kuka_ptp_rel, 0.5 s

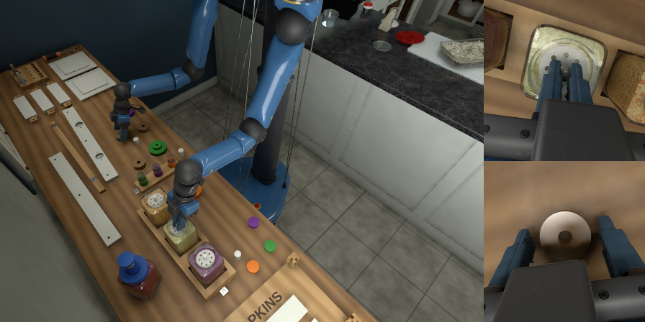R joints 14 9 86 1 -75 -4, 556 -330 890, 34 -6 -94, -18 -98 0, 74. L joints 9 25 86 1 -91 -2, 646 304 1017, 34 4 -94, 12 -99 0, 11. Torso joints 794. Base. Camera 804 764 1913, -43 -45 -78, -74 67 1

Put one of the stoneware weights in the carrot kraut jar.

R: PTP_REL {A1 0.01, A2 -0.03, A3 0.05, A4 0.01, A5 -0.01, A6 -0.01}
R: GRIP(47.6)
L: PTP_REL {A1 0.00, A2 -0.03, A3 0.07, A4 0.00, A5 -0.03, A6 0.00}
L: GRIP(21.7)
